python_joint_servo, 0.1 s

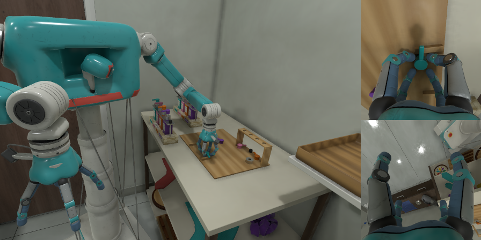R joints 68 46 -69 92 -100 86 148, 485 -202 215, 0 0 -100, 0 100 0, 126, tips 0 -73 123, 72 0 123, 0 72 123, -72 0 123. L joints 6 45 -19 98 44 -87 130, 356 411 28, 0 0 -100, 32 -95 0, 33, tips 0 24 123, 23 0 123, 0 -23 123, -24 0 123. Torso joints 582. Base. Camera 867 -232 542, -68 62 -40, 66 75 4
right.servo_j([1.185, 0.806, -1.197, 1.601, -1.747, 1.496, 2.582])
right.gripper.move(0.126)
right.move_thumb(0.000, -0.073, 0.123)
right.move_index(0.072, 0.000, 0.123)
right.move_middle(0.000, 0.072, 0.123)
right.move_ring(-0.072, 0.000, 0.123)
left.servo_j([0.104, 0.777, -0.333, 1.705, 0.760, -1.527, 2.261])
left.gripper.move(0.033)
left.move_thumb(0.000, 0.024, 0.123)
left.move_index(0.023, 0.000, 0.123)
left.move_middle(0.000, -0.023, 0.123)
left.move_ring(-0.024, 0.000, 0.123)
torso.move(0.582)
base.move(0.000, 0.000, 0.000)

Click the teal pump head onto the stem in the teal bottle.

left.gripper.move(0.025)
left.move_thumb(0.000, 0.020, 0.123)
left.move_index(0.017, 0.000, 0.122)
left.move_middle(0.000, -0.019, 0.123)
left.move_ring(-0.020, 0.000, 0.123)
